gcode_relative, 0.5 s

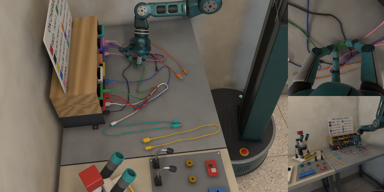R 476 95 36, 17 -3 -98, 15 -99 5, 21, tips 0 -9 154, 33 19 153, -9 5 154. Base. Camera 245 1081 1058, 13 -61 -78, -99 -14 -6

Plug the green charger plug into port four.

G91 G1 X-1.6 Y-1.0 Z-0.1 A0.0 B0.0 C0.0 S6.7
